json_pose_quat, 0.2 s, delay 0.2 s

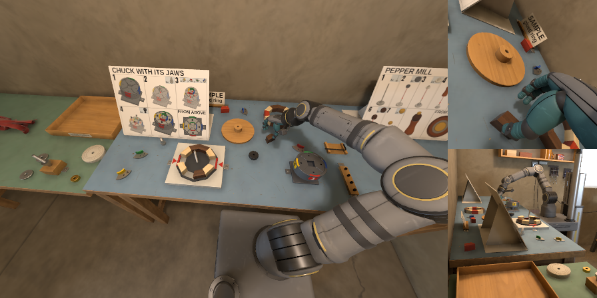R 500 -1 914, -1 1 -100, 82 57 0, 45, tips 13 10 105, 17 68 105, 3 68 105. Base. Camera 13 164 1430, 59 5 -81, 8 -100 0
{"arm": {"position": [0.500, -0.001, 0.914], "rotation": [0.006, -0.462, -0.887, -0.001], "gripper": 0.045, "thumb": [0.013, 0.010, 0.105], "index": [0.017, 0.068, 0.105], "middle": [0.003, 0.068, 0.105]}, "base": [0.000, 0.000, 0.000]}

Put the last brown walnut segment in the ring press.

{"arm": {"position": [0.509, -0.014, 0.905], "rotation": [0.003, -0.459, -0.888, 0.001]}, "base": [0.000, 0.000, 0.001]}
